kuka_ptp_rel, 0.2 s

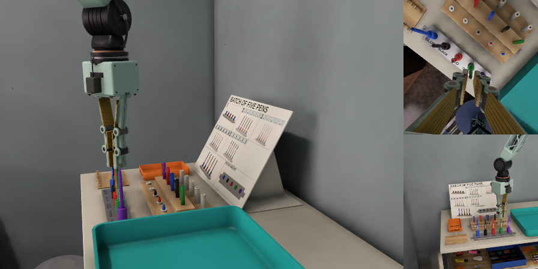R joints 45 36 113 0 31 -168, 520 -498 961, 0 0 -100, -84 -54 0, 15. Torso joints 152. Camera -449 -431 1223, 94 -28 -21, -29 -96 -1

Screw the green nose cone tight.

GRIP(7.7)
